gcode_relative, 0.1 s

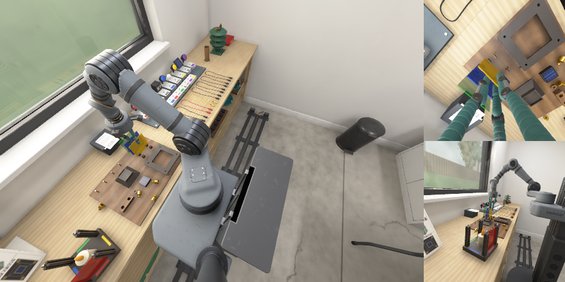R 542 -116 116, 0 -1 -100, -100 -1 0, 20. Base. Camera -30 107 839, 23 -48 -85, -90 -43 0

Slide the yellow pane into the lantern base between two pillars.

G91 G1 X0.3 Y0.1 Z-0.7
